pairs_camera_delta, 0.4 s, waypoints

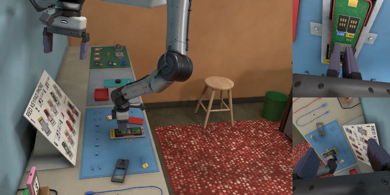R -236 -136 776, -16 92 34, -98 -18 1, 94. L -115 142 1268, -2 88 47, 16 47 -87, 9. Base. Camera 771, 2 -88 -48

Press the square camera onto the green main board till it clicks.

R: position x=+0 y=+0 z=+0 | L: position x=-1 y=+3 z=+0 rotation rx=+0.0 ry=+0.0 rz=-0.1 grip=-2 | base forward=+0 left=+0 turn_left=+0.0
